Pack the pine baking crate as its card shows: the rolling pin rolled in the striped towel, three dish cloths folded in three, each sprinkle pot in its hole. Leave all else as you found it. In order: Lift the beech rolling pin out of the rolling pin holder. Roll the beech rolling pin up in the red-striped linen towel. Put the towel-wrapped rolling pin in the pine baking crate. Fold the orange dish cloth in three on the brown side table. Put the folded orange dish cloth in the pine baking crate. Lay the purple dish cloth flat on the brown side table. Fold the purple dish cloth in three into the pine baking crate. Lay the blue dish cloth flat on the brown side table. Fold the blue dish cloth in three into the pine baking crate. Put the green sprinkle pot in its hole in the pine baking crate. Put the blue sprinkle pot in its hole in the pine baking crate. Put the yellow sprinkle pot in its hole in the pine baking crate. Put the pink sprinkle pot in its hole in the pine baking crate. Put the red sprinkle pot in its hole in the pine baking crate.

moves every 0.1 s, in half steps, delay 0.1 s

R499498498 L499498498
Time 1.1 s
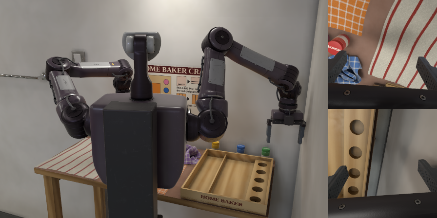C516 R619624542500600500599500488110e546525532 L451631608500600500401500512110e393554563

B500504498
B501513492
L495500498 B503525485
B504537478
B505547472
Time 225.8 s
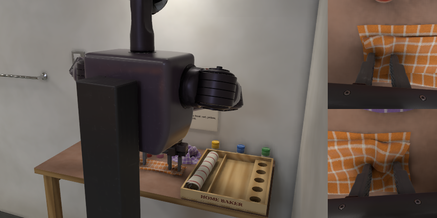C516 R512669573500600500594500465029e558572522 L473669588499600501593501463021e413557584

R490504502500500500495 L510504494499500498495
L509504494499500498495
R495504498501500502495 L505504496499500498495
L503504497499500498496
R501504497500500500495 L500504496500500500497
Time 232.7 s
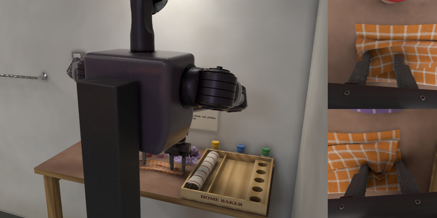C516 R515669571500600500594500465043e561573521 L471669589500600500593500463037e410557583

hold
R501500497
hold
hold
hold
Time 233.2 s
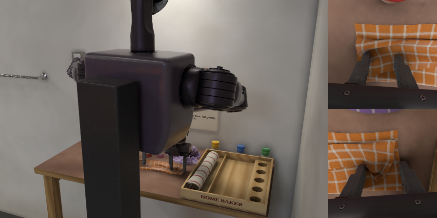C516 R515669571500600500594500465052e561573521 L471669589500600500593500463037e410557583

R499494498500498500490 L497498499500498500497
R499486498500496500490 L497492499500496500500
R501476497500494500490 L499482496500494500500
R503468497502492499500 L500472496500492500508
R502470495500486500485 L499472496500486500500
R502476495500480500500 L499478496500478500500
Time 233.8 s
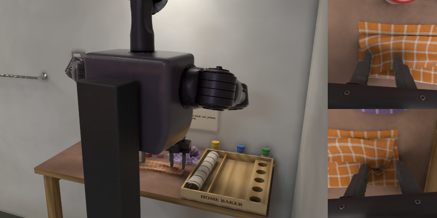C516 R515665571500600500595500469042e563570521 L470666589500600500595500468034e409556582

R502482495500474500500 L497484497500474500500
R504486494500470500500 L495486498500470500500
R505486491500470500500 L492488497500470500500
R505488491500470500500 L491488495500470500500
R505488491500470500500 L491490493500470500500
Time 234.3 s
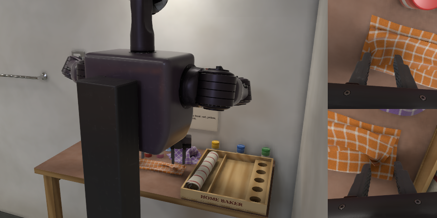C516 R516660570500600500600500494035e565566521 L469662589500600500600500493035e405555580

R505488491500470500500 L491490493500470500500
R504492490500470500500 L490492496501468502500
R504494490500470500500 L490492496501470502500
R506494493500472500500e500482504 L491492493500470500500
R504494494500472500500 L491494493500470500500
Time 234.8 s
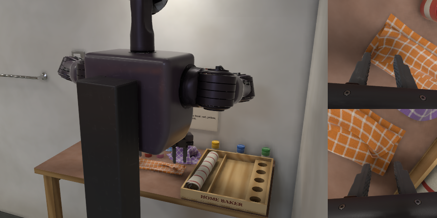C516 R517657568500600500597500523035e567563521 L466659588500600500597500522035e402555578

R501494493500470500500 L491494495500470500500
R502496495500470500500 L492494497500470500500e497494499
R500498496500470500500 L494496496500470500500
R499498498500470500500 L497496497500470500500
R499498498500470500500 L494496496500470500500
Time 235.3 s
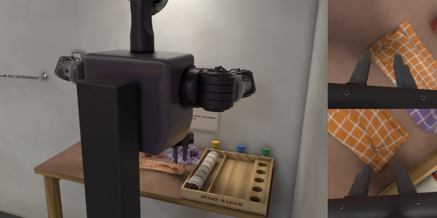C516 R518657568500600500587500550035e568559521 L464658588500600500587500550035e399554577

R497500499500470500500 L494496496500470500500
R494500500500468500500 L497496497500468500500
R492498501500470500500 L497496497500468500500
R493498503500470500500 L497496497500470500500
R493498503500470500500 L497496497500470500500
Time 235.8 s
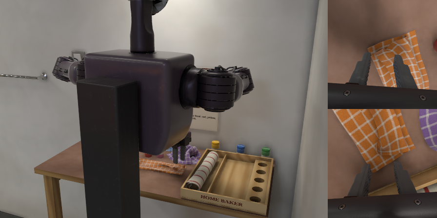C516 R516657568500600500568500573035e565558523 L462657587500600500567500574035e397555576

R491498504500470500500 L497496497500470500500
R491498504502470499500 L497496497500470500500
R488500503502472499500 L499498496501474502500
R490500502500478500500 L499498496501478502500
R494498502500484500500 L499498496500484500500
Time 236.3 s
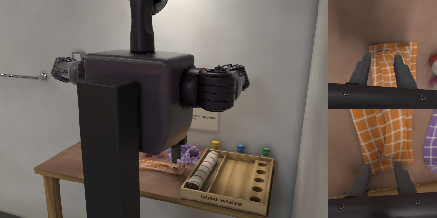C516 R513657570501600500544500590035e562556524 L461657587500600500544500590035e396555575

R498498501501490502500e490492506 L499498498500490500500
R499498498
hold
R501498497500500500500
hold
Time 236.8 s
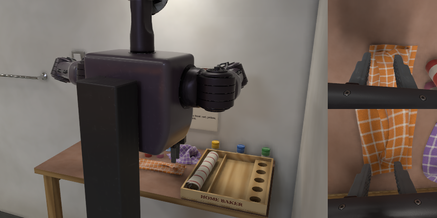C516 R512657571500600500536500593035e560554525 L461657587500600500536500593035e396555575

R501498497500500500492 L501498497500500500495
R499500498 L503500497
R497500499 L506502498
R494502502 L513504499500500500505
R491504506 L519506499
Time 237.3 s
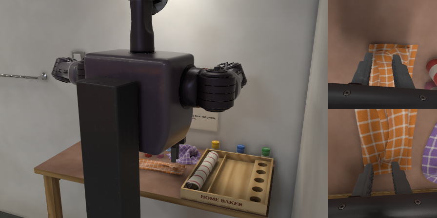C516 R512657572500600500536500593027e560554525 L462658587500600500536500593030e396556575

R488508509 L521508498
R489510511 L522510500
R490510508 L520512501
R490510506 L519514499e523500514
R491512506 L516514498
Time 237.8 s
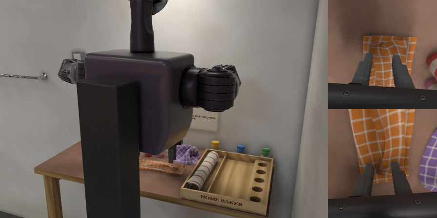C516 R509660575500600500536500593027e555556527 L467661588500600499536501593030e402557578

R493514505 L514514498
R493514505 L514514498
R493514503 L512514497
R494516500 L507516497
R496518500 L507516497
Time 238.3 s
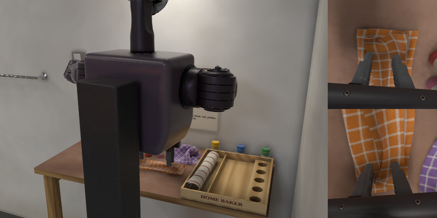C516 R507664577500600500536500593027e550560527 L471665588500600499536501593030e407559581

R496518500 L508516499
R497516499 L506514498
R499512498 L503510497
R499506498 L501504497
hold
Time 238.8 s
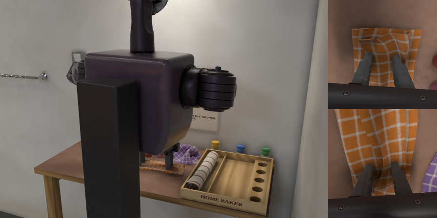C516 R506669578500600500536500593027e547563527 L472669588500600500536501593030e410561582

hold
hold
R501500497500500500495 L502500499500500500495
L503500501
R501498497 L503500503
L503500503
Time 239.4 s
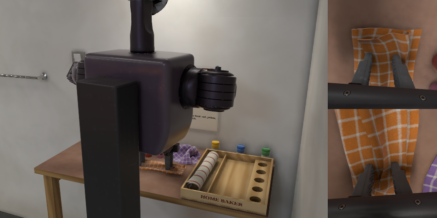C516 R506669578500600500536500593027e547563527 L473669588500600499536501593027e410561582

R502498499500500500495 L501500504502500499495
L502500506
R501498497500500500495 L501500504500500500495
L503500503
R501498497502500499496 L504500505500500500495
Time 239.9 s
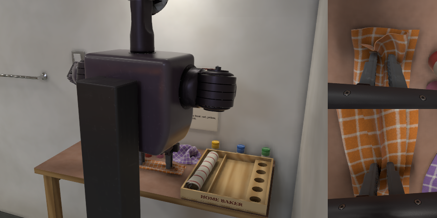C516 R506669578500600499536500593013e547563527 L473669590500600499536501593016e410561582

hold
R502500499500500500497 L503500501502500499497
hold
L500500500500500500497
R501502497500500500497
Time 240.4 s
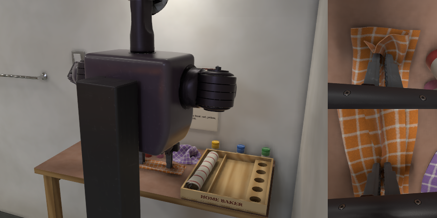C516 R506669578501600500536500593005e547563528 L473669591500600500536500593003e411561582

L502502499500500500497
R498506494
hold
L501502497502500499504
R498504494501500502504
L499502498500500500500
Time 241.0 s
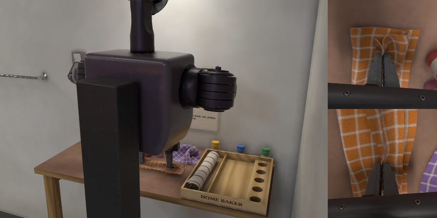C516 R506668578501600500536500593003e547563528 L473669591500600500536500593002e411561582

hold
R499504496498500501500
hold
hold
R498502494 L501498497
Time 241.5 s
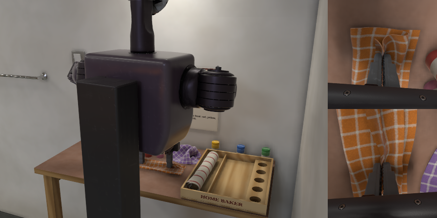C516 R506668578500600500536500593003e547563528 L473669591500600500536500593002e411561582

R500498494 L499492498
R500490494 L499484498
R499480492 L498476494
R500474489 L496472491
R502474488 L496472489
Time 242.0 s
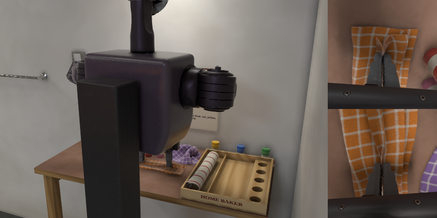C516 R506666578500600500536500593003e548562528 L473667591500600500536500593002e409560582

R499476487 L496476489
R498478486 L495478487
R498480484 L493480483
R496482480 L493482481
R495484476 L491482478
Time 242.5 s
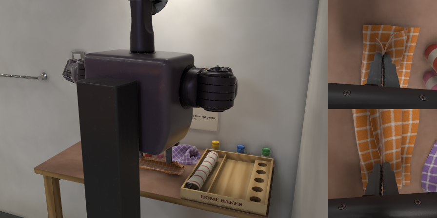C516 R505660575500600500536500593003e552558527 L471660588500600500536500593002e406558580

R495484472 L490482474
R494484470e508486499 L489486472
R492486469 L488488470
R492490469 L488490470
R495492472 L490492474
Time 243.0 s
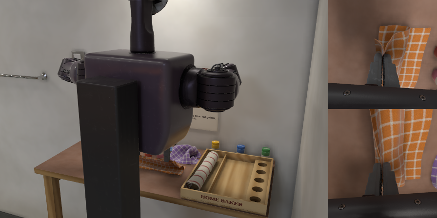C516 R503656568500600500536500593003e555555527 L468656581501600500536500593002e401556578

R496496478 L492496480
R498498486 L495498487
hold
hold
hold
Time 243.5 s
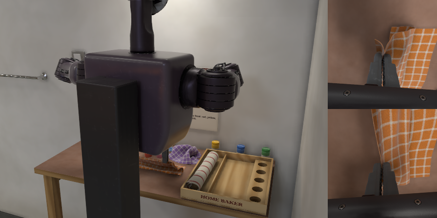C516 R501655563500600500536500593003e557555526 L467655577501600500536500593002e399556577

hold
hold
R499498492 L497498493
R497500488 L496498489
R496500480 L493500481e500494500
R493500473 L490500474
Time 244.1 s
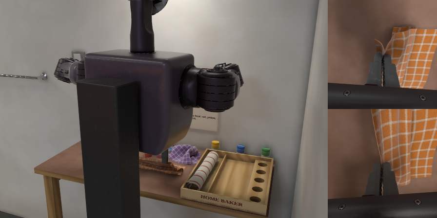C516 R501655562500600500536500593003e557555526 L466655576501600500536500593002e399556577

R492500469 L487500468
R490502465 L486502465501500502500
R490504463 L486504465
R490506463 L487504467
R490506465 L487504467
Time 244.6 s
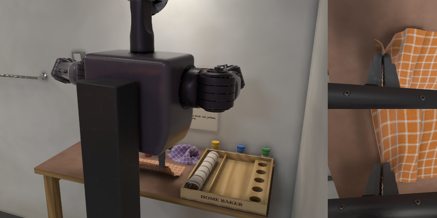C516 R497656554500600500536500593003e558557526 L462656567500600500537500593002e396556575

R490506465 L487506467
R490510465 L487508467
R488512466 L487512468
R489516468 L487516468
R491520467e490508502 L487518468
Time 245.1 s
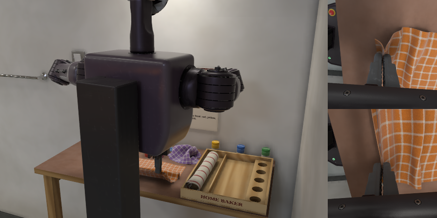C516 R494659545500600500536500593003e558559525 L459659559500600500536500593002e394558573

R492522469502502499500 L488520470
R493522471 L488522470
R493522471 L489524472
R494522474 L490524476
R496524478 L492524480
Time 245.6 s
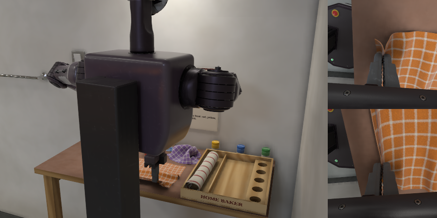C516 R491665538500600501537499593003e556563525 L456665552500600500537500593002e393560572

R497522482 L493522483
R499514487 L496516489
R501508491 L497510493
R501508493
hold
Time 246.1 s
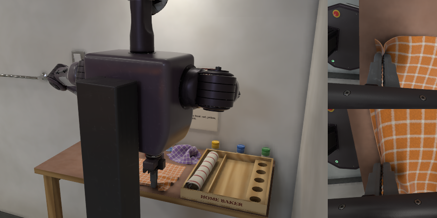C516 R490669535500600501537499593003e555566525 L455670549500600500536500593002e393563572

hold
R500506494497500499525 L497500499501500502526
R499504492 L497500497
R500502489 L497500493
R500502489 L496500491
R498502490 L496500491
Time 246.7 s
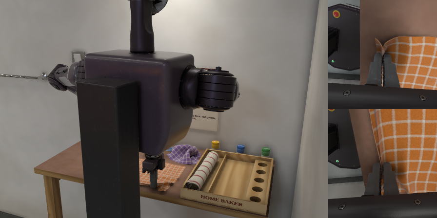C516 R490669535501600500537500593010e554566525 L454670548500600500536500593002e394563572

R496498491 L499498492
R497500493 L499498492
R499502492 L499500492
R499502492 L499500492
hold
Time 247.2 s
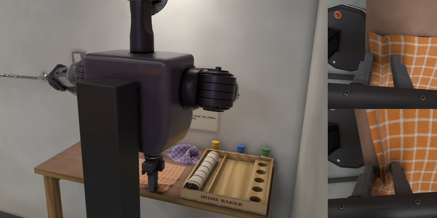C516 R489669533501600500537500593028e554567525 L453670547499600500536500593028e393563572

R499500496 L501500497
hold
R501500497 L501500497
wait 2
R501494497501500502495
R501488497
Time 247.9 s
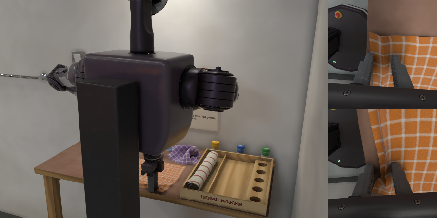C516 R489670532501600500537500593028e554567525 L453670546499600500536500593028e393563572

R501484497500498500500
R503484497
R505488496500500500495 L501500497
R507492495
R510494494500500500495
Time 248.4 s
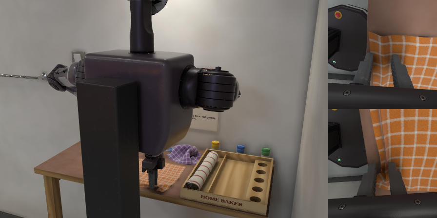C516 R489666532500600500536500593018e555566525 L453670546499600500536500593028e393563572

R513496490
R516498487500498500496
R518498486
R517500489502500499497
R513502490
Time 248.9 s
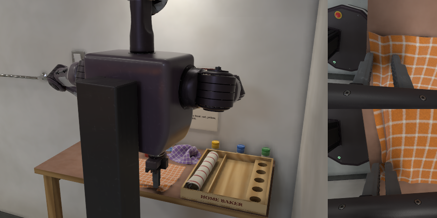C516 R493666530500600500536500593008e559565524 L453670546499600500536500593028e393563572

R512506493
R512510491
R510514492
R507514495
R504512499
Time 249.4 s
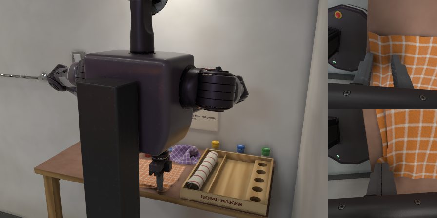C516 R496668528500600500536499593000e561566523 L453670546499600500536500593028e393563572

R501508497
R501504497
hold
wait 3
R505502496
R509502494
